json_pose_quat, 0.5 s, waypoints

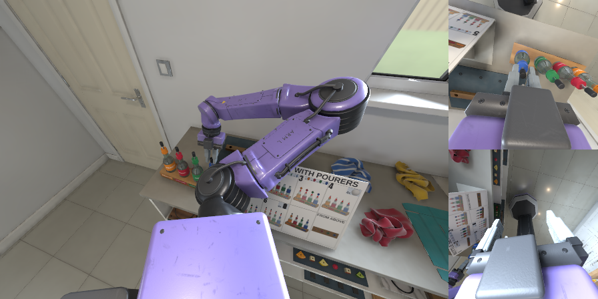R 483 -73 433, 0 0 -100, 0 -100 0, 94. L 40 487 232, -7 -19 -98, -94 34 0, 20. Base. Head 85 46. Camera 57 81 703, 6 69 -72, 100 -9 0
{"right": {"position": [0.483, -0.073, 0.433], "rotation": [0.000, -1.000, 0.001, 0.000], "gripper": 0.094}, "left": {"position": [0.040, 0.487, 0.232], "rotation": [0.083, 0.572, -0.814, 0.060], "gripper": 0.020}, "base": [0.000, 0.000, 0.000], "head": [1.483, 0.798]}

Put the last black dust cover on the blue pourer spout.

{"left": {"position": [0.040, 0.494, 0.258], "gripper": 0.046}, "head": [1.481, 0.798]}
